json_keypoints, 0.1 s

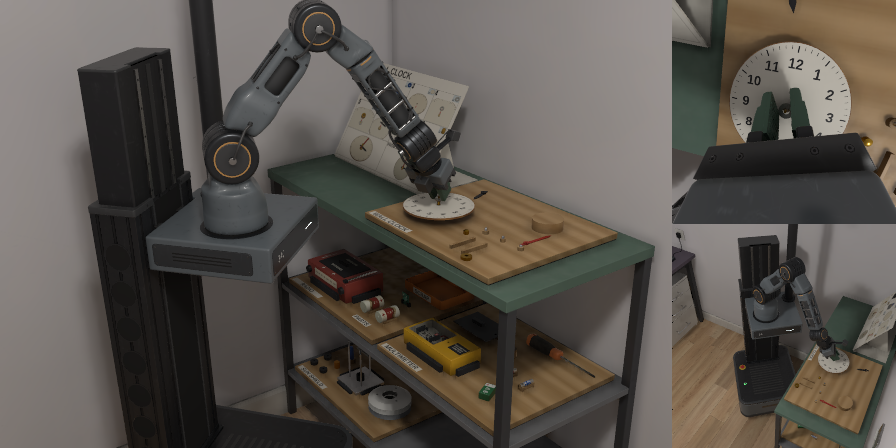R 448 302 75, 19 55 -81, 94 -33 0, 18. Base. Camera 793 -1488 765, -30 87 -39, 95 31 -4
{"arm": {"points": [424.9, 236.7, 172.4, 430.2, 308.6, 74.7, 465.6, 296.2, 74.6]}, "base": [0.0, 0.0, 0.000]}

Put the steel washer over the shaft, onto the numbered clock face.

{"arm": {"points": [424.8, 236.8, 166.3, 438.5, 305.8, 68.6, 457.3, 299.2, 68.6]}, "base": [0.2, 0.0, 0.000]}
